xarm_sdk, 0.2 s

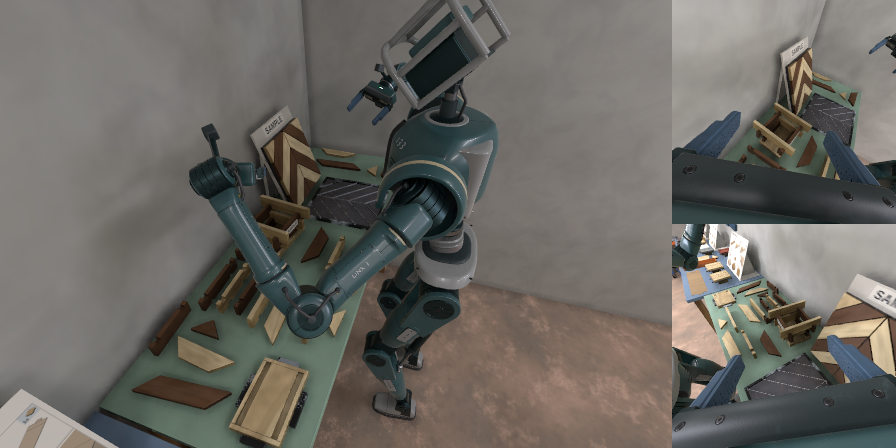R 305 -304 392, 45 74 -49, 89 -43 17, 106. L 476 226 435, 35 -81 -46, -93 -37 -4, 106. Base. Camera 41 801 837, 24 -73 -64, -95 -31 -2
right.set_servo_cartesian([304.9, -303.8, 391.6, 160.7, -58.8, 80.9])
right.set_gripper_position(817)
left.set_servo_cartesian([476.3, 225.8, 435.2, -174.5, -62.3, -73.0])
left.set_gripper_position(817)
base.move(0.0, 0.0, 0.0)

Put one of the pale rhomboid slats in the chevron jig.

right.set_servo_cartesian([331.0, -313.0, 380.4, 165.0, -55.0, 80.8])
right.set_gripper_position(508)
left.set_servo_cartesian([477.8, 237.0, 431.7, -175.6, -59.8, -65.6])
left.set_gripper_position(508)
base.move(-0.1, 0.1, 0.0)
